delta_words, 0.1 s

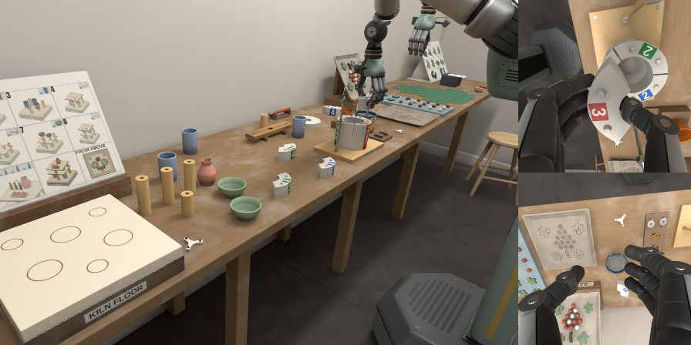R 698 185 1648, 0 100 0, -68 0 -73, 49, tips 0 -35 144, 23 33 146, 0 33 146, -23 33 146. L 413 327 1320, 5 100 -6, -59 8 81, 25, tips 0 20 144, 23 -20 146, 0 -23 147, -23 -19 145. Base. Camera 536, 2 44 90, 100 -5 0

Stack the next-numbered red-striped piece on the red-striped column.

R right 0 open 1t500500500i500501500m500501500r500501500 L down 5 tipaway 0 close 15t500481492i500510497m500517494r500509497 B500500500
